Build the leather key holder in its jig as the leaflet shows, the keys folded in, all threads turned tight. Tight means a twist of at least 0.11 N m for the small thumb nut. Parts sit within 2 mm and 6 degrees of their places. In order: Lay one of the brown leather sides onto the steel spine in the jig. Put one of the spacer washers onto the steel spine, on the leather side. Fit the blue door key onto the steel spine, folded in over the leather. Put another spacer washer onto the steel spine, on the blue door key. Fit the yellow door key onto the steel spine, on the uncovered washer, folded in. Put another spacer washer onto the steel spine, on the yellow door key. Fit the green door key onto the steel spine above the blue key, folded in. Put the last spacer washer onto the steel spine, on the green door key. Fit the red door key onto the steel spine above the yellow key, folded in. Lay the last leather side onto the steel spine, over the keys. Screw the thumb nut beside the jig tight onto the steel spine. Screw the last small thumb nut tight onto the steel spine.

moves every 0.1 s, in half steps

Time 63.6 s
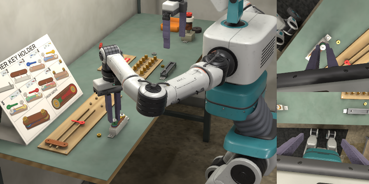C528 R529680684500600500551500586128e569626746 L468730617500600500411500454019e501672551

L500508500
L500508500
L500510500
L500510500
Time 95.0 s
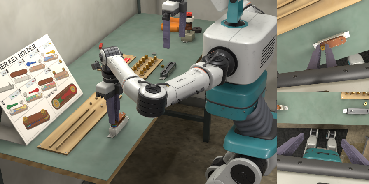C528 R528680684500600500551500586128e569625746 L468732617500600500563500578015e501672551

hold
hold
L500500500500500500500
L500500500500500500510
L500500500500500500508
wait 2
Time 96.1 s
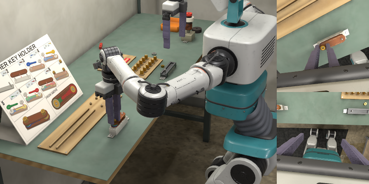C528 R528680684500600500551500586128e569625746 L468732617500600500564500577023e501672551

L500500500500414500500
L500500500500396500500e503496500
L500500500500392500500
L500500500500390500500
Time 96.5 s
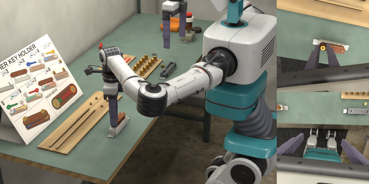C528 R528680684500600500551500586128e569625746 L468731617500600500497500600023e502672551

L500502500500390500500
L500500500500392500500
L500500500500392500500
L500500500500390500500e503494500
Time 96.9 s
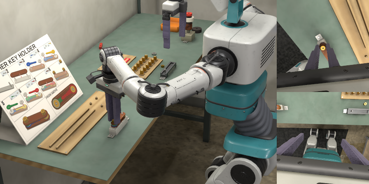C528 R529680684500600500551500586128e570625746 L468732617500600500424500565023e501672551

L500500500502390501500
L500498500502392501500
L500500500500392500500
L500500500500392500500
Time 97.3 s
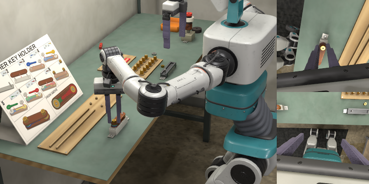C528 R529680684500600500551500586128e570625746 L468731617500600500401500488023e502672551

L500500500500392500500
L500500500500390500500
L500500500500390500500
L500500500500392500500e502494501
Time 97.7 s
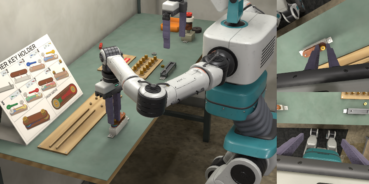C528 R528680684500600500551500586128e570625746 L468731617500600500442500418023e501672551

L500500500500392500500
L500500500502392501500
L500502500500392500500
L500500500500390500500
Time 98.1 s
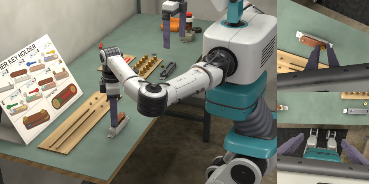C528 R529680684500600500551500586128e570625746 L468732617500600500521500402023e502672550

L500500500500390500500
L500500500500392500500
L500500500500392500500e502494501
L500500500500392500500
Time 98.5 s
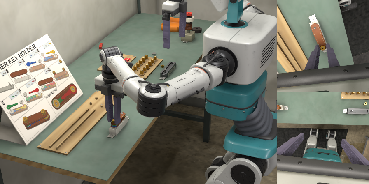C528 R528680684500600500551500586128e570625746 L468732617500600500586500450023e502672550

L500498500500398500477
L500500500500436500500
hold
hold
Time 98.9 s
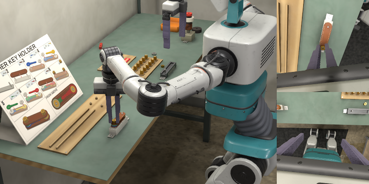C528 R529680684500600500551500586128e570625746 L468732617500600500600500496015e502672550

L500500500500508500500
L500500500500546500500
L500500500500588500500
L500500500500606500500
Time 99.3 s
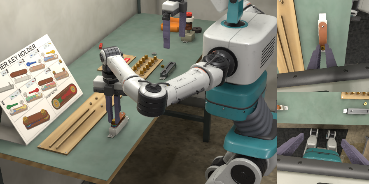C528 R528680684500600500551500586128e570625746 L468732617500600500593500462015e502672550

L500500500500608500500
L500500500500608500500e502494501
L500500500500610500500
L500500500500610500500
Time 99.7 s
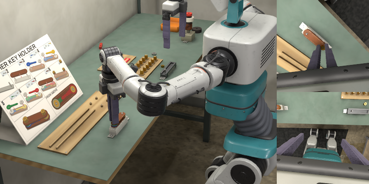C528 R529680684500600500551500586128e570625746 L468732617500600500535500406015e502671550

L500500500500608500500
L500500500500608500500
L500500500499610502500
L500500500499610502500
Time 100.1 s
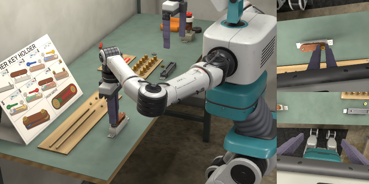C528 R528680684500600500551500586128e570625746 L468732617500600500454500411015e502672550

L500500500500608500500
L500500500500608500500e502494501
L500500500500610500500
L500500500500610500500
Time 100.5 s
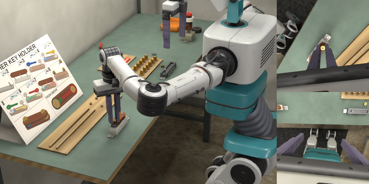C528 R529680684500600500551500586128e569625746 L468732617500600500404500474015e502672550

L500500500500608500500
L500500500500608500500
L500500500500610500500
L500500500500610500500
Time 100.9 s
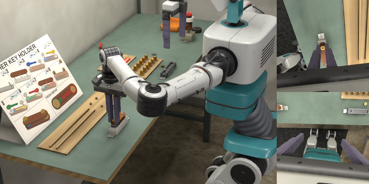C528 R529680684500600500551500586128e569625746 L468732617500600500416500553015e502672551

L500500500500608500500
L500500500500608500500e503496500
L500500500500610500500
L500500500500610500500
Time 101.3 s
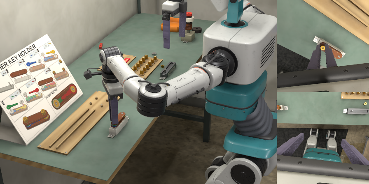C528 R528680684500600500551500586128e569625746 L468732617500600500482500598015e502672551

L500500500500608500500
L500500500500608500500
L500500500500602500500
L500500500500564500500
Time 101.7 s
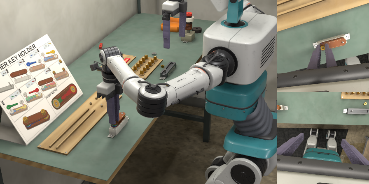C528 R528680684500600500551500586128e570625746 L468732617500600500559500581015e501673551

L500500500500522500500
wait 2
L500500500500500500510
L500500500500500500508
hold
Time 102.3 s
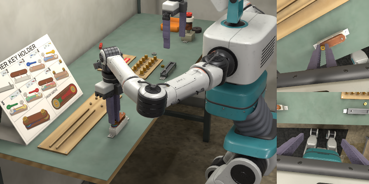C528 R528680684500600500551500586128e570625746 L468732617500600500567500574015e501673551

hold
hold
hold
L500500500500476500500
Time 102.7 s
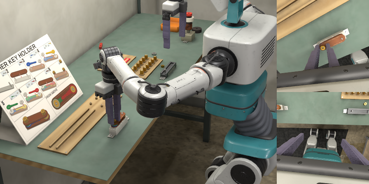C528 R528680684500600500551500586128e570625746 L468732617500600500567500575023e501673551

L500500500500432500500e503494500
L500500500500404500500
L500500500500396500500
L500502500500394500500
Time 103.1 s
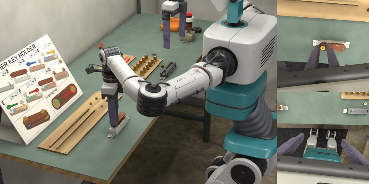C528 R529680684500600500551500586128e570625746 L468732617500600500509500600023e501672551

L500500500500394500500
L500500500500394500500
L500500500500394500500
L500500500500394500500e503494500
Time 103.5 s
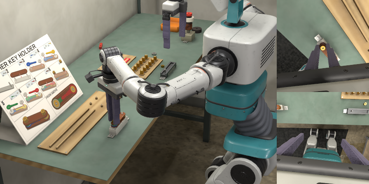C528 R529680684500600500551500586128e570625746 L468732617500600500434500575023e501672551

L500500500502394501500
L500500500502394501500
L500500500500394500500
L500500500500394500500
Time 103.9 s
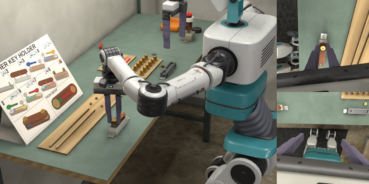C528 R529680684500600500551500586128e570625746 L468732617500600500400500505023e502672551

L500500500500394500500
L500500500500394500500
L500500500500394500500
L500500500500394500500e503494500
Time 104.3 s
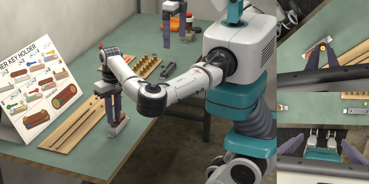C528 R528680684500600500551500586128e570625746 L468732617500600500428500431023e501672551

L500500500500394500500
L500498500500394500500
L500500500500394500500
L500500500500418500477
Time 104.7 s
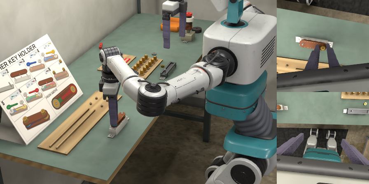C528 R528680684500600500551500586128e570625746 L468732617500600500500500400023e501672551

L500500500500460500500
hold
hold
hold
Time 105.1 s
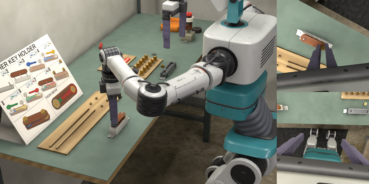C528 R528680684500600500551500586128e570625746 L468732617500600500518500402015e501672551

hold
L500500500500524500500
L500500500500568500500
L500500500500598500500
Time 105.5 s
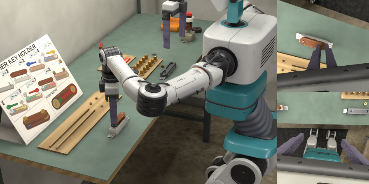C528 R528680684500600500551500586128e570625746 L468732617500600500494500400015e501672551

L500500500500606500500e503494500
L500500500500608500500
L500500500500608500500
L500500500500608500500
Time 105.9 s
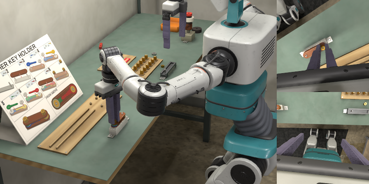C528 R528680684500600500551500586128e570625746 L468732617500600500423500436015e501672551

L500500500500608500500
L500500500500608500500
L500500500500608500500
L500500500500608500500
